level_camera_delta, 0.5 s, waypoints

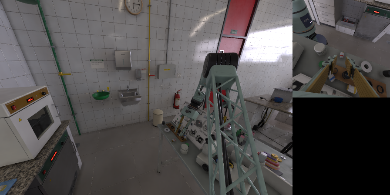R 303 628 723, -49 82 -31, -53 0 85, 38. Base. Camera 713, 0 37 93, 100 0 0

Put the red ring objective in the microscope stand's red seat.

R466553482501504499500
